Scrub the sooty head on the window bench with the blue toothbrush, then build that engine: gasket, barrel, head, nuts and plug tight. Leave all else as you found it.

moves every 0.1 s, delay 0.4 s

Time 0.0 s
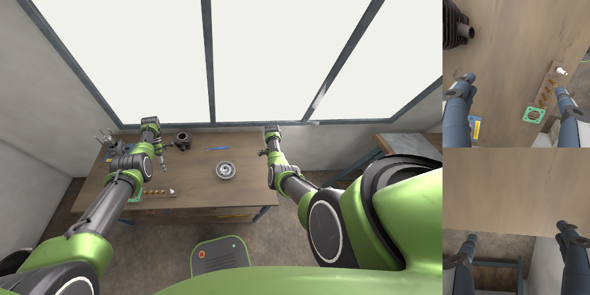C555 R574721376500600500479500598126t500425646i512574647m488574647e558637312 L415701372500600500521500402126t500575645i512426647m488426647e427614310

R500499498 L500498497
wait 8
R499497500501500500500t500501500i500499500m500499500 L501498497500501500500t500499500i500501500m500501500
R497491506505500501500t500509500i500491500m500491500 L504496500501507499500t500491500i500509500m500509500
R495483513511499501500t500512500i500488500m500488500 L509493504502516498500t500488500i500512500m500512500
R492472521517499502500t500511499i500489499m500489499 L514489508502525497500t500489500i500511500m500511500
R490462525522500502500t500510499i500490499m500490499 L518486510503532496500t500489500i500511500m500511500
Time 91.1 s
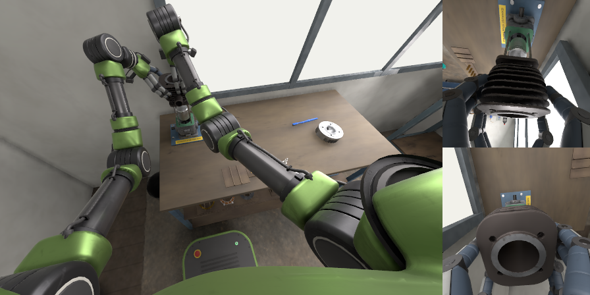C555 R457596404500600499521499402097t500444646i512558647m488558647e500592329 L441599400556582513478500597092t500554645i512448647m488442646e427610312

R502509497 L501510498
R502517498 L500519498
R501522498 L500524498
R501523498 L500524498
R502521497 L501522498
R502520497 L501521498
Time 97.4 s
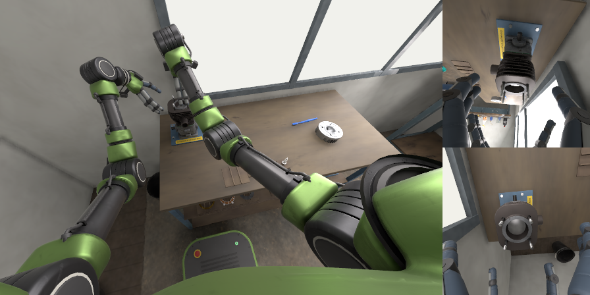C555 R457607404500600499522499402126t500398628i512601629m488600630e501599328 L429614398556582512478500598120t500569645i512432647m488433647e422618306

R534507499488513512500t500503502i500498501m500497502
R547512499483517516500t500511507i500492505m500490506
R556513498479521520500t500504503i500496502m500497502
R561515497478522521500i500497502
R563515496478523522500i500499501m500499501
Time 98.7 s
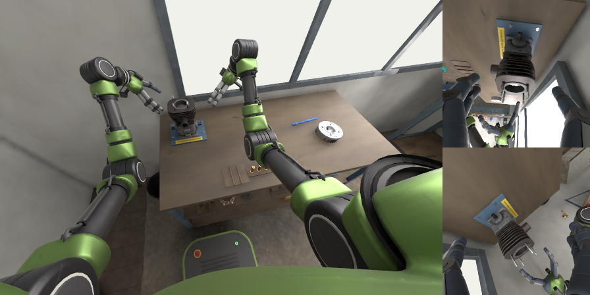C555 R499618401438572468480446418126t500411637i512588638m488588638e542617332 L429614398556582512478500598120t500569645i512432647m488433647e421618306

R562516488480525521500
R561516488480525521500
R561516487480525521500
R560515487480525521500
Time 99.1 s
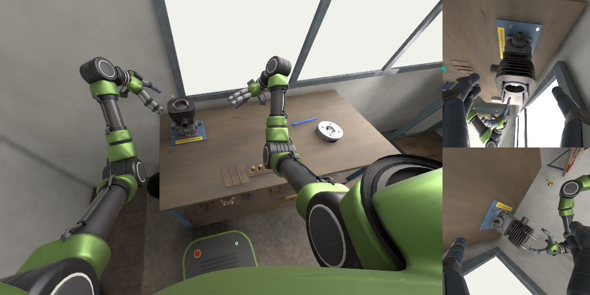C555 R520624398413544475477422442126t500411637i512588638m488588638e559627324 L429614398556582512478500598120t500569645i512432647m488433647e421618306

R560515486480525521500
R559515486480525522500
R559515486479524521500
R558515485479524521500
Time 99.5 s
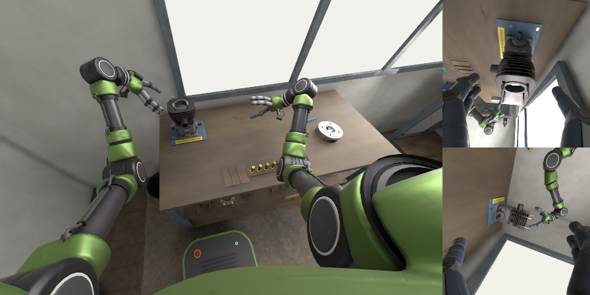C555 R544629394401513501488405473126t500411637i512588638m488588638e570635312 L429614398556582512478500598120t500569645i512432647m488433647e421618306

R558514485479524521500
R557514485480525522500
R557514485480524522500
R557515484480524522500
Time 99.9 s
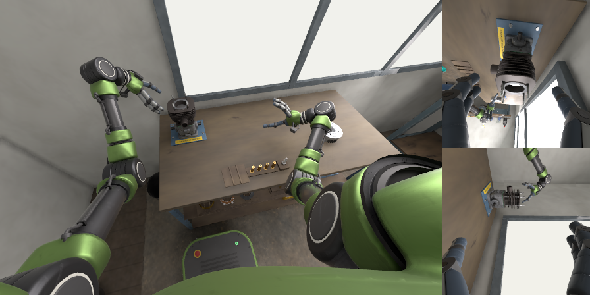C555 R563634391404493527506400495126t500411637i512588638m488588638e577641301 L429614398556582512478500598120t500569645i512432647m488433647e421618306

R557515484480524522500
R556515485480524522500
R555515485480523523500
R555516486480523523500
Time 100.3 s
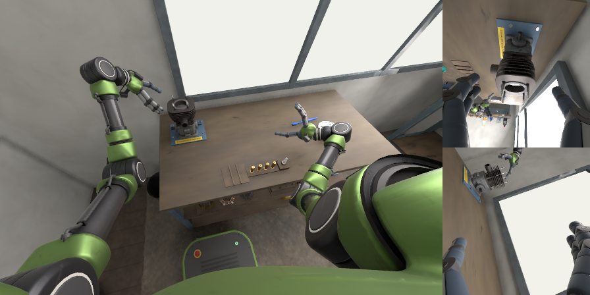C555 R584639387421479557534407514126t500411637i512588638m488588638e580645290 L429614398556582512478500598120t500569645i512432647m488433647e421618306

R554517486480523524500
R554517487480523524500
R553518488481523525500
R551520489482522526500
